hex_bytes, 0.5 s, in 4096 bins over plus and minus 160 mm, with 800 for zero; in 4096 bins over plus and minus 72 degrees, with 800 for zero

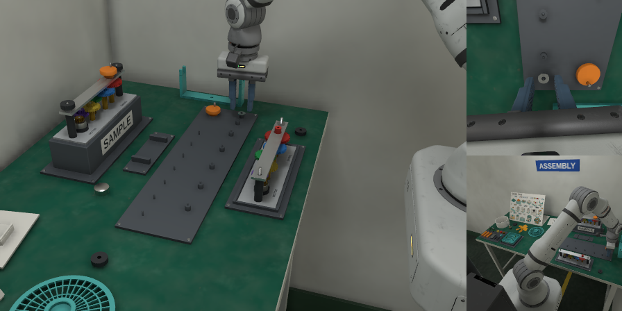R 36 533 1055, 1 100 0, -98 1 19, 30. Base. Camera 568, 2 54 84, 100 -3 0

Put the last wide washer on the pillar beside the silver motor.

7FD7F38A8800800800BA7800800800
